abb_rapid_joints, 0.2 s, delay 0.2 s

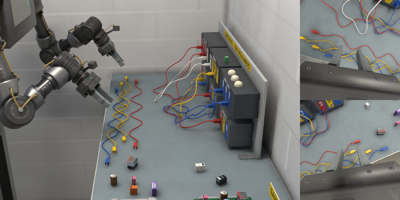R joints 18 24 -40 126 -60 -99 113, 473 -183 169, 73 -13 -67, -18 -98 0, 37. L joints 6 14 -18 128 -15 -99 47, 483 227 183, 58 10 -81, 18 -98 1, 37. Torso joints 930. Base. Camera 678 -1616 813, -3 91 -41, 100 3 -2
T_ROB_R: MoveAbsJ [18.2,24.2,-40.3,126.3,-60.4,-99.2,113.3], vmax, fine, tool0;
T_ROB_R: g_MoveTo 36.8;
T_ROB_L: MoveAbsJ [6.1,14.4,-18.3,128.3,-15.5,-98.5,46.6], vmax, fine, tool0;
T_ROB_L: g_MoveTo 36.9;
Set_torso [930.2];
Set_base [0.0,0.0,0.0];

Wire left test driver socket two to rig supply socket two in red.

T_ROB_R: MoveAbsJ [18.2,24.5,-40.2,126.4,-60.4,-98.9,113.4], vmax, fine, tool0;
T_ROB_L: MoveAbsJ [6.5,14.4,-18.6,128.1,-15.7,-98.7,47.0], vmax, fine, tool0;
Set_base [-7.4,-0.4,5.5];
